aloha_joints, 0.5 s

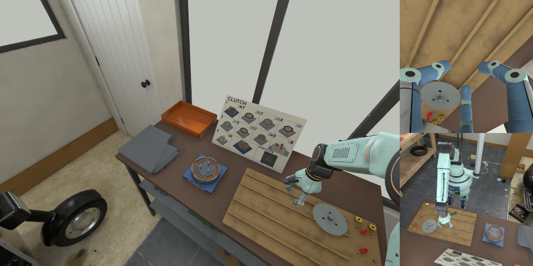R joints -11 43 93 0 40 1, 535 106 102, 0 1 -100, 99 16 0, 48, tips 0 -36 147, 26 15 147, -26 15 147. Torso joints 321. Base. Camera 36 256 776, 59 40 -70, 56 -83 0
[-0.187, 0.757, 1.625, 0.000, 0.691, 0.022, 0.34, 0.000, -0.036, 0.147, 0.026, 0.015, 0.147, -0.026, 0.015, 0.147, 0.321, 0.000, 0.000, 0.000]

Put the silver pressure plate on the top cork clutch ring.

[0.047, 0.811, 1.563, 0.009, 0.692, -0.118, 0.29, 0.000, -0.030, 0.146, 0.024, 0.014, 0.147, -0.024, 0.014, 0.147, 0.321, 0.000, 0.000, 0.000]
